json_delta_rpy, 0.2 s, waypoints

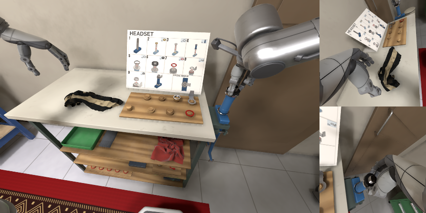R 543 -240 131, 0 1 -100, 68 -73 0, 38, tips 14 22 134, 26 77 136, 7 76 135, -11 47 60. L 554 482 177, 0 0 -100, -64 77 0, 81, tips 11 -2 134, 25 -100 136, 7 -100 135, -11 -100 131. Base. Head 5 42. Camera 137 9 391, 74 6 -67, 9 -100 0

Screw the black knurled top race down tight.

{"right": {"position": {"x": -0.8, "y": 0.4, "z": 0.8}, "rotation": {"roll": -0.4, "pitch": 0.2, "yaw": -29.5}, "grip": 0.23, "thumb": {"thumb_x": 2.0, "thumb_y": 31.2, "thumb_z": -9.0}, "index": {"index_x": -1.8, "index_y": -16.4, "index_z": -4.4}, "middle": {"middle_x": -0.5, "middle_y": -14.3, "middle_z": -5.1}, "ring": {"ring_x": 0.2, "ring_y": -0.5, "ring_z": -0.1}}, "left": {"position": {"x": 0.0, "y": -0.4, "z": 0.2}, "rotation": {"roll": -0.1, "pitch": 0.0, "yaw": 0.0}, "thumb": {"thumb_x": 0.0, "thumb_y": 1.0, "thumb_z": 0.1}, "index": {"index_x": -0.2, "index_y": 0.2, "index_z": -0.3}, "middle": {"middle_x": 0.0, "middle_y": -0.1, "middle_z": 0.0}, "ring": {"ring_x": 0.0, "ring_y": -0.1, "ring_z": 0.0}}}
